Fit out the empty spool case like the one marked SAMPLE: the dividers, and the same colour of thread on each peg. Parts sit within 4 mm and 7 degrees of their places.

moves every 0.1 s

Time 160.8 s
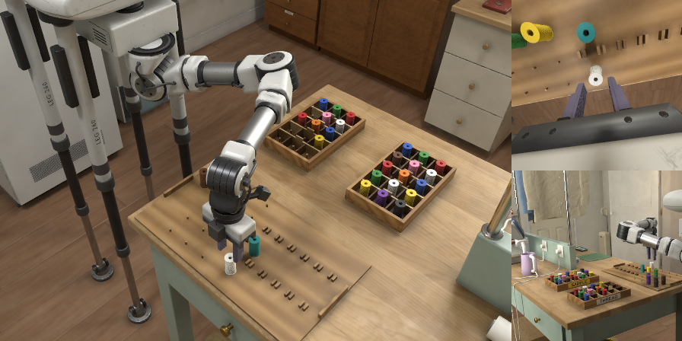C544 R491727420499600500574501432038e518667506

hold
hold
hold
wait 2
R501508502
R501515502
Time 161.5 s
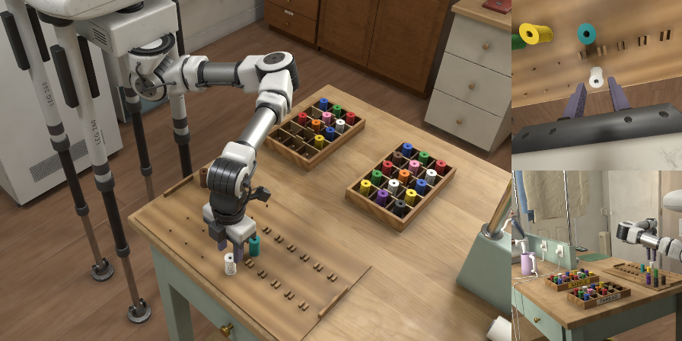C544 R491729421499600500574501432038e518668506

R500519501
R499518500
R499511501
hold
hold
R500500499500500500462
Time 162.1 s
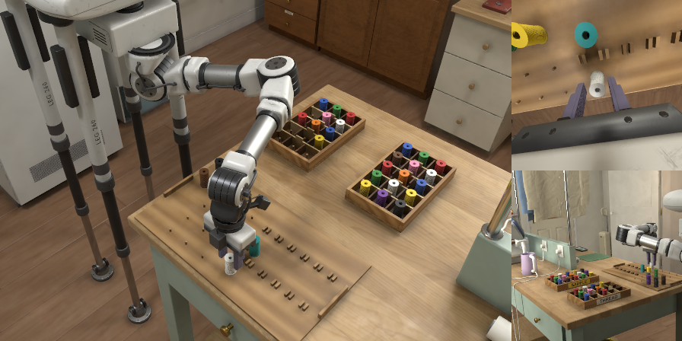C544 R491735421499600500574501432038e519671506

hold
hold
hold
hold
hold
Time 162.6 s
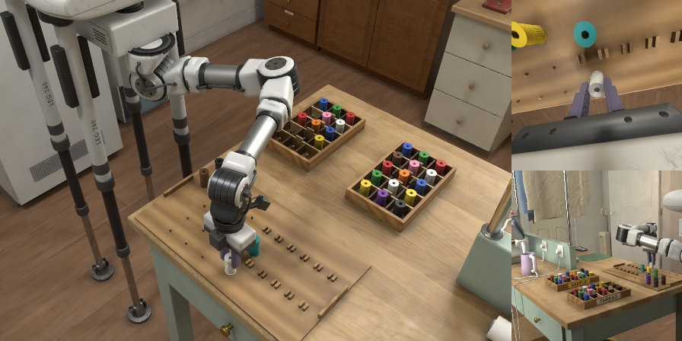C544 R491735421499600500574501432024e519671506

R500498500
R500490500
R500479500
R500465500
R501456502
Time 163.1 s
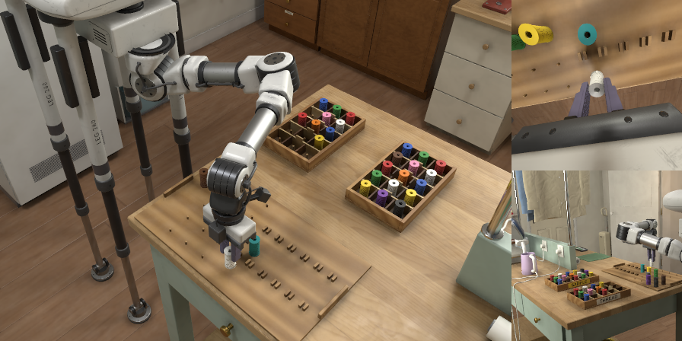C544 R491726421499600500574501432024e518667507

R505455511
R509460522
R515475535
R520490545
R522499550
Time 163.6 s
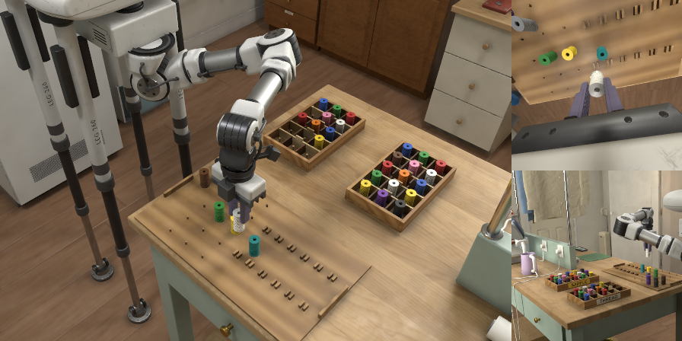C544 R497710435500600500574500432024e520659522

R522501551
R522502551
R522501551
R522501552
R522501552
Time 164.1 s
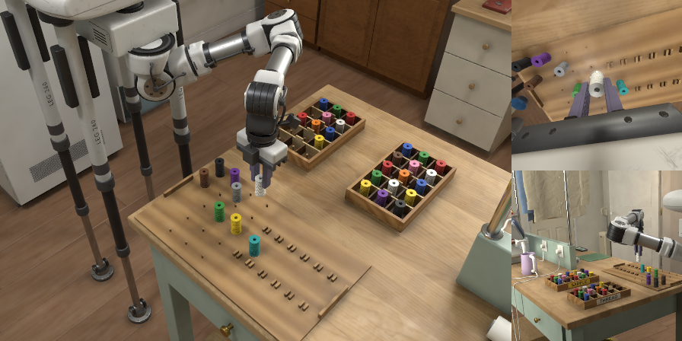C544 R509710462500600499574500432024e522661551

R522501551
R523501550
R523501550
R522501551
R522501551
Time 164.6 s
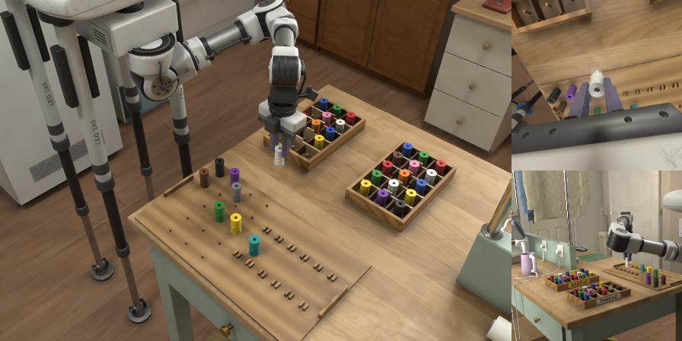C544 R521711489500600499574500432024e515666578

R522501551
R522501551e472498540
R522501551e470495537
R522500551e472502534
R522502550e474506530
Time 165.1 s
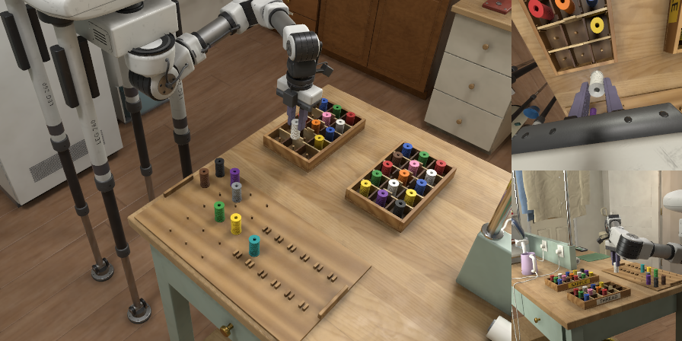C544 R533711516500600500574500432024e501668599

R521508547e473497525
R518515542e476497520
R512519527
R505521512
R501514503
